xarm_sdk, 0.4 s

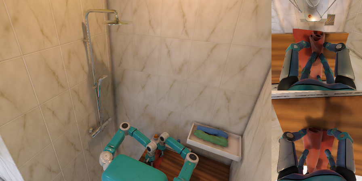R 485 -13 48, 0 17 -99, -70 -70 -12, 74, tips 0 -43 123, 44 0 123, 0 44 123, -44 0 123. L 313 12 64, 0 5 -100, -70 71 4, 25, tips 0 31 123, 31 0 123, 0 -7 123, -16 0 126. Base. Camera -615 -357 1357, 77 42 -49, 47 -88 0
right.set_servo_cartesian([484.6, -13.4, 47.6, -173.1, 6.7, -44.4])
right.set_gripper_position(499)
right.move_thumb(0.0, -43.4, 122.9)
right.move_index(43.6, 0.0, 123.1)
right.move_middle(0.0, 43.9, 123.5)
right.move_ring(-43.6, 0.0, 123.1)
left.set_servo_cartesian([312.7, 11.9, 63.5, 177.8, 1.9, -135.6])
left.set_gripper_position(168)
left.move_thumb(0.0, 31.4, 123.3)
left.move_index(31.3, 0.0, 123.4)
left.move_middle(0.0, -6.9, 123.3)
left.move_ring(-16.1, 0.0, 126.3)
base.move(0.0, 0.0, 0.0)

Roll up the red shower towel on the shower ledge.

right.set_servo_cartesian([485.0, -12.9, 38.9, -173.1, 6.7, -44.4])
right.set_gripper_position(379)
right.move_thumb(0.0, -34.2, 123.0)
right.move_index(34.7, 0.0, 123.2)
right.move_middle(0.0, 35.0, 123.5)
right.move_ring(-34.7, 0.0, 123.1)
left.set_servo_cartesian([312.7, 12.0, 63.5, 177.8, 1.9, -135.5])
left.set_gripper_position(154)
left.move_thumb(0.0, 31.4, 123.6)
left.move_index(31.6, 0.0, 123.5)
left.move_middle(0.0, -5.0, 122.4)
left.move_ring(-8.3, 0.0, 123.3)
